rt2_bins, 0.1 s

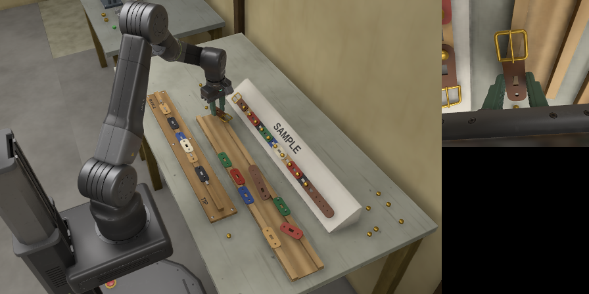R 518 324 47, 0 0 -100, -97 -24 0, 29. Base. Camera 83 -791 1020, 26 67 -70, 91 -41 -5

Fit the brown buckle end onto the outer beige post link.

0 125 132 128 128 128 142 210 128 128 128
